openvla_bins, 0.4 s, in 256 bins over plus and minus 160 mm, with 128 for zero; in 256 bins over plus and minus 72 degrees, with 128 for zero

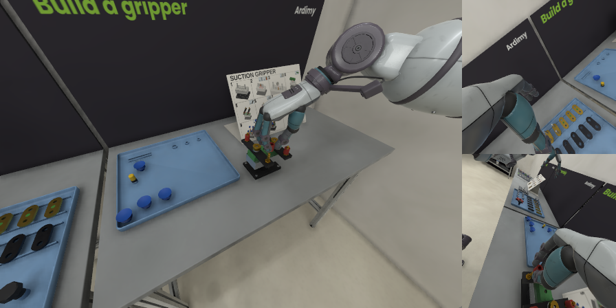R 119 -29 441, -5 74 67, -100 -2 -5, 8, tips 22 43 153, 34 70 155, 9 72 154. L -619 -9 143, 0 74 67, 26 65 -72, 119, tips 21 14 152, 30 -130 154, 6 -130 154. Base. Head -15 42. Camera 445, 0 -75 -67

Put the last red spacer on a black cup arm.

128 131 131 128 128 128 0 128 128 128 128 128 128 128 128 128 128 128 128 128 128 128 255 128 128 128 128 128 128 128 128 128 128 128 128 128 128
